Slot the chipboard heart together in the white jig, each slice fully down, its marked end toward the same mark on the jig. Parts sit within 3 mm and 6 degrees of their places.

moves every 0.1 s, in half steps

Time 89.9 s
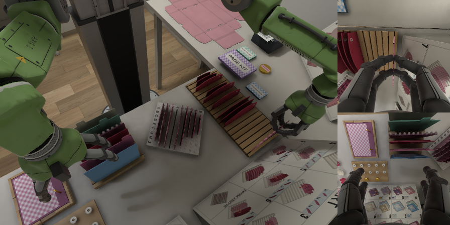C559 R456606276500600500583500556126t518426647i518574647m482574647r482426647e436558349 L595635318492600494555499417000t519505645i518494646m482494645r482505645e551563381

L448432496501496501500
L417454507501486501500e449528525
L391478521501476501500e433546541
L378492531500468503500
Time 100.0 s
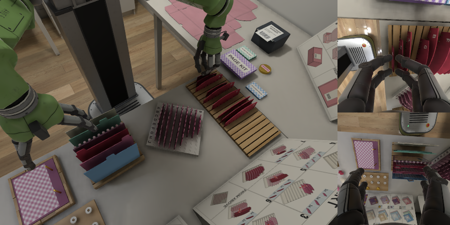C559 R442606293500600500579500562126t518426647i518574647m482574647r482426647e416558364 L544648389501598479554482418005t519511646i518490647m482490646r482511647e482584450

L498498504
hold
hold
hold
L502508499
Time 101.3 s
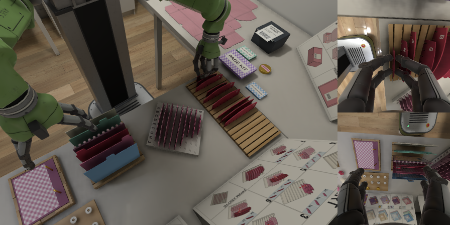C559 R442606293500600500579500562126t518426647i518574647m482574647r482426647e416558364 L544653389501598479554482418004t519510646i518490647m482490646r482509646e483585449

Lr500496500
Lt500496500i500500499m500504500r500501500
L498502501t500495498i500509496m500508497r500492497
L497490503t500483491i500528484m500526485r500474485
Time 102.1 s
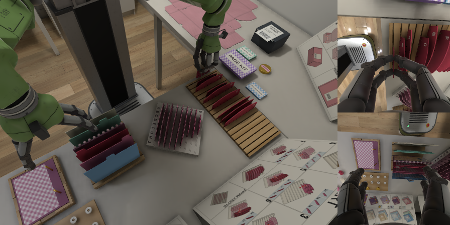C559 R442606293500600500579500562126t518426647i518574647m482574647r482426647e416558364 L542645389501598479554482418000t519505645i518494646m482494645r482506645e481584451

L465432480501494502500
L457450450503472503500
L455472420504448505500
L458486410504432505500
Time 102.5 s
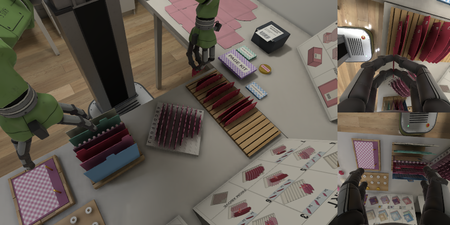C559 R442606293500600500579500562126t518426647i518574647m482574647r482426647e417558364 L534634379504598482570484430000t519505645i518494646m482494645r482506645e483581451

L462492412502424506500
L464494418500422506500
L465494425500424506500
L467494431500424506500
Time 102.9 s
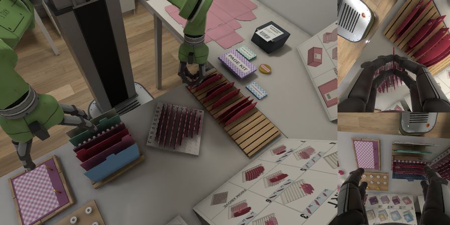C559 R442606293500600500579500562126t518426647i518574647m482574647r482426647e416558364 L526633361510599488597487479000t519505645i518494646m482494645r482505645e489579439

L469494432500422506500
L470496434498422507500
L471498432498424507500
L471500432497424505500
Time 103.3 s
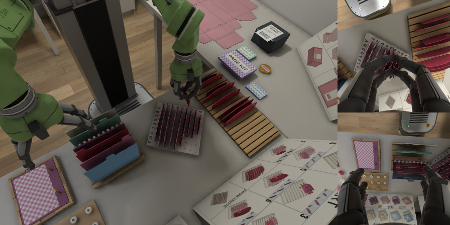C559 R442606293500600500579500562126t518426647i518574647m482574647r482426647e416558364 L520633348512599493595491529000t519505645i518494646m482494645r482505645e492575424

L470500431495422504500
L469502427494422505500
L466502424494424505500
L465502419495428504500
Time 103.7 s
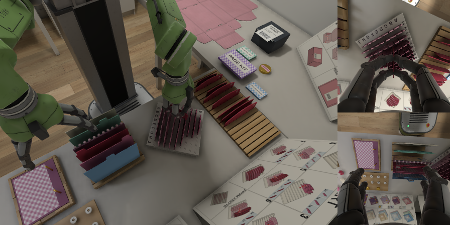C559 R442606293500600500579500562126t518426647i518574647m482574647r482426647e416558364 L514634332511599498564494576000t519505645i518494646m482494645r482505645e493568407

L464502418494434502500
L468504425494448502500
L472510440496464501500
L483518462496482501500
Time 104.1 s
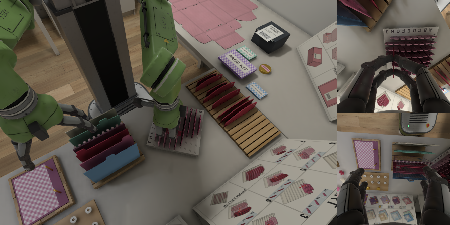C559 R442606292500600500579500562126t518426647i518574647m482574647r482426647e416558364 L506635313510599501523497597000t519505645i518494646m482494645r482505645e492558389

L492524481
L497520497
L500510503
hold
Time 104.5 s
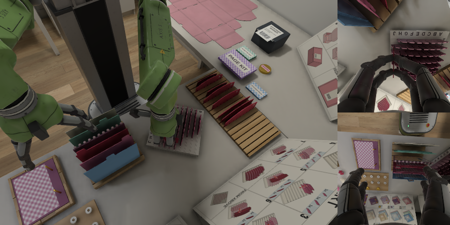C559 R442606293500600500579500562126t518426647i518574647m482574647r482426647e416558364 L505640310510600500521498598000t519505645i518494646m482494645r482505645e492557385

L501500502
L501500502
hold
hold
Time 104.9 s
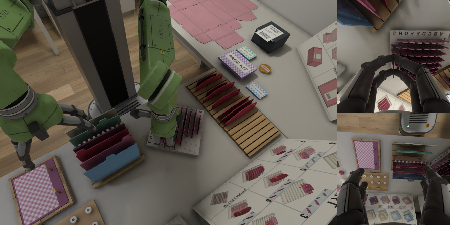C559 R442606292500600500579500562126t518426647i518574647m482574647r482426647e416558364 L505640310510600500521498598000t519505645i518494646m482494645r482505645e492557385

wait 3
L501496504
hold
L500498503
hold
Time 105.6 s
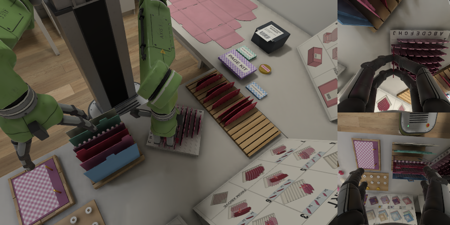C559 R442606293500600500579500562126t518426647i518574647m482574647r482426647e416558364 L505640310510600500521498598000t519505645i518494646m482494645r482505645e492558385

hold
hold
L500500506497500500500
L501504507494500500500
L501508507
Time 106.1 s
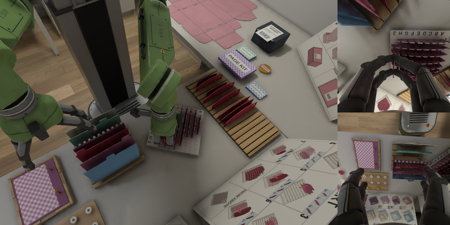C559 R442606292500600500579500562126t518426647i518574647m482574647r482426647e416558364 L505640311510599498521500598000t519505645i518494646m482494645r482505645e492559387

L501508504
L500510503
L500510503
L500508503
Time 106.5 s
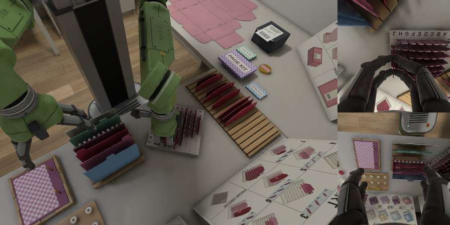C559 R442606293500600500579500562126t518426647i518574647m482574647r482426647e416558364 L505643311510599497521500598000t519505645i518494646m482494645r482505645e492560387

L500508503
L500510503
L500510503
L500508503
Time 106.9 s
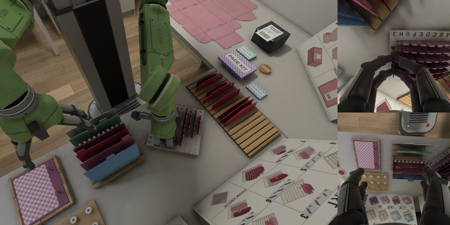C559 R442606293500600500579500562126t518426647i518574647m482574647r482426647e416558364 L505645311510599497521501598000t519505645i518494646m482494645r482505645e492560386

L501508504
L500508503
L500508503
L500510503
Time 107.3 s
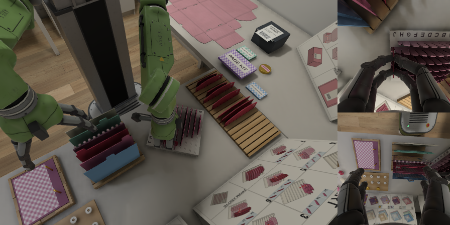C559 R442606293500600500579500562126t518426647i518574647m482574647r482426647e416558364 L505647311510599497521500598000t519505645i518494646m482494645r482506645e492560386

L500510503
L500508503
L501510504
L500510503i500543466m500542464r500459467
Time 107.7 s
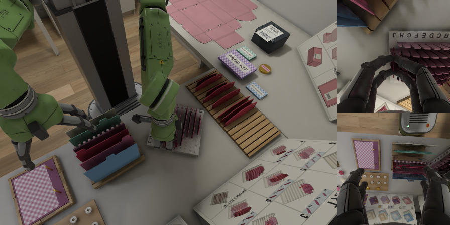C559 R442606293500600500579500562126t518426647i518574647m482574647r482426647e416558364 L505650311510599497521500598000t519505645i518494646m482494645r482505645e492560385

L500508503
hold
hold
hold
Lt500484491i500525486m500525485r500476486
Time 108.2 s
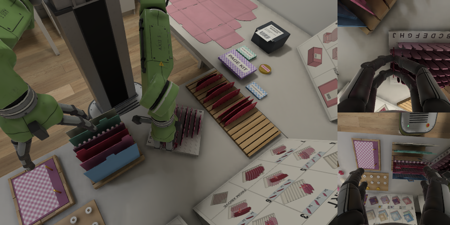C559 R442606293500600500579500562126t518426647i518574647m482574647r482426647e416558364 L505651311510599497521501598000t519505645i518494646m482494645r482506645e492559384

L500496503t500501500i500501500m500501500r500499500
Li500499500m500499500r500501500
L500496503t500501500i500499500m500499500r500501500
L500496503t500501499i500499499m500499499r500501499
